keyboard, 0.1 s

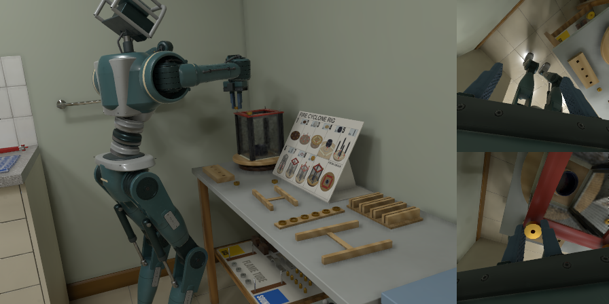R 24 211 1838, 0 100 0, 80 0 -59, 25. L -300 118 1933, 0 100 0, 85 0 -52, 91. Base. Camera 1251, -2 23 97, 100 8 0

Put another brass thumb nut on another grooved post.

R> f3 x25
